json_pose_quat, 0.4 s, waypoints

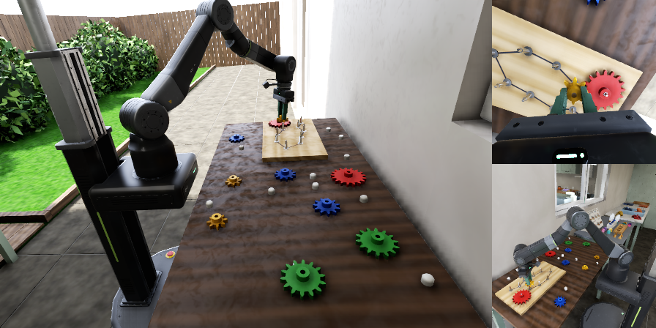R 523 416 94, -8 -4 -100, -44 90 0, 26. Base. Camera 441 -816 490, -8 89 -46, 100 4 -8
{"arm": {"position": [0.523, 0.416, 0.094], "rotation": [0.045, 0.223, -0.974, 0.012], "gripper": 0.026}, "base": [0.000, 0.000, 0.000]}

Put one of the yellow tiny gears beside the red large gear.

{"arm": {"position": [0.526, 0.418, 0.091], "rotation": [0.043, 0.223, -0.974, 0.010], "gripper": 0.000}}
